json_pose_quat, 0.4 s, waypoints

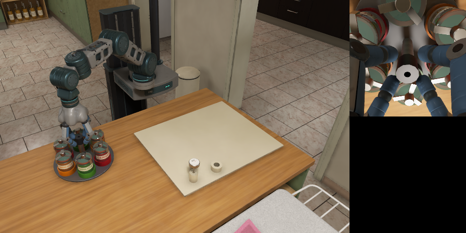R 455 -493 118, 0 0 -100, 86 51 0, 43, tips 0 -31 157, 32 0 157, 0 31 157, -31 0 157. Base. Camera 1382 -676 847, -67 46 -58, 56 83 0
{"arm": {"position": [0.455, -0.493, 0.118], "rotation": [0.000, 0.496, 0.868, 0.001], "gripper": 0.043, "thumb": [0.000, -0.031, 0.157], "index": [0.032, 0.000, 0.157], "middle": [0.000, 0.031, 0.157], "ring": [-0.031, 0.000, 0.157]}, "base": [0.000, 0.000, 0.000]}

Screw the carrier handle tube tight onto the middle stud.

{"arm": {"position": [0.455, -0.494, 0.118], "rotation": [0.000, 0.058, 0.998, 0.001], "gripper": 0.035, "thumb": [0.000, -0.027, 0.157], "index": [0.028, 0.000, 0.157], "middle": [0.000, 0.026, 0.157], "ring": [-0.028, 0.000, 0.157]}}
